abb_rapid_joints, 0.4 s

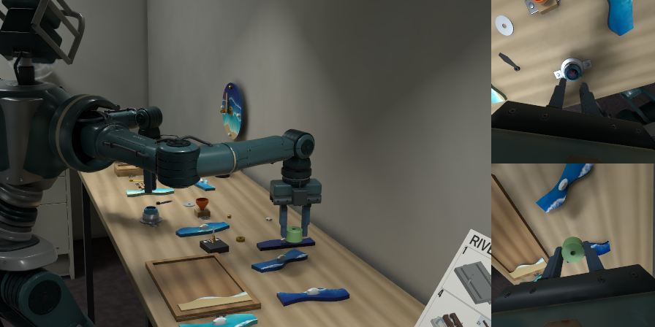R joints 99 100 -97 87 -91 91 -63, 307 -625 132, 1 0 -100, 77 -64 0, 38. L joints 74 5 -78 96 75 -101 25, 380 -58 105, 0 0 -100, -89 -45 0, 27. Torso joints 415. Base. Camera -882 -1439 667, 75 61 -25, 63 -77 2
T_ROB_R: MoveAbsJ [98.7,99.8,-97.0,86.7,-91.4,91.1,-63.1], vmax, fine, tool0;
T_ROB_R: g_MoveTo 38.4;
T_ROB_L: MoveAbsJ [73.8,5.3,-78.1,96.3,74.7,-101.3,24.8], vmax, fine, tool0;
T_ROB_L: g_MoveTo 26.8;
Set_torso [415.5];
Set_base [0.0,0.0,0.0];

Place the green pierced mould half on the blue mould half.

T_ROB_R: MoveAbsJ [98.7,99.8,-97.0,86.8,-91.5,91.1,-63.0], vmax, fine, tool0;
T_ROB_R: g_MoveTo 36.0;
T_ROB_L: MoveAbsJ [73.8,5.4,-78.1,96.4,74.7,-101.3,24.8], vmax, fine, tool0;
Set_base [10.4,29.9,-4.7];
